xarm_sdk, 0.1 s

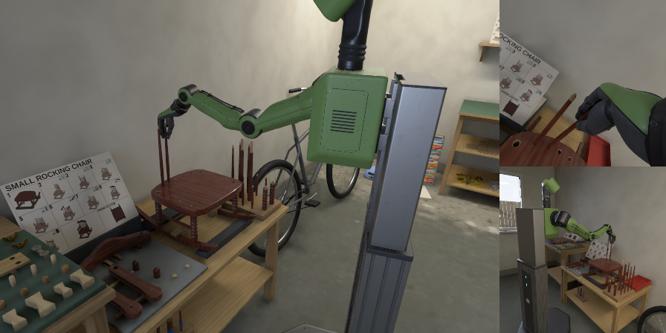R 759 -278 387, 8 -1 -100, 96 -26 8, 0, tips 15 41 124, 24 57 125, 7 54 125, -10 41 60. Base. Camera 17 917 838, 27 -88 -39, -95 -31 3
arm.set_servo_cartesian([759.4, -277.6, 387.2, 175.1, -0.6, 74.8])
arm.set_gripper_position(0)
arm.move_thumb(14.7, 40.9, 124.4)
arm.move_index(24.1, 57.1, 125.4)
arm.move_middle(6.5, 54.4, 124.7)
arm.move_ring(-9.9, 41.3, 59.5)
base.move(0.0, 0.0, 0.0)

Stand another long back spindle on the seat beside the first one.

arm.set_servo_cartesian([759.3, -277.8, 385.6, 175.0, -0.7, 74.8])
arm.move_thumb(15.7, 43.9, 123.4)
arm.move_index(23.1, 54.2, 124.4)
arm.move_middle(6.6, 54.0, 124.6)
arm.move_ring(-9.9, 41.3, 60.2)
